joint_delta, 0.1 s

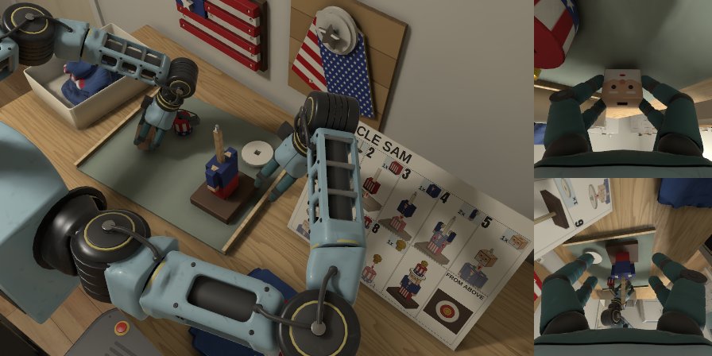R joints 80 86 -69 117 -69 85 42, 402 -298 240, 6 36 -93, -99 17 0, 76, tips 19 -46 131, 19 46 131, -19 46 131, -19 -47 131. L joints 89 8 -117 69 -81 96 -91, 454 126 55, -26 46 -85, -87 -50 0, 41, tips 19 28 130, 19 -29 131, -19 -29 131, -19 28 131. Torso joints 701. Base. Camera -70 -560 935, 51 32 -80, 53 -85 -1

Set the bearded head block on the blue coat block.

R500500500500500500500501t500500500i500500500m500500500r500500500 L516483546442580557612485t500473490i500543479m500542480r500460480
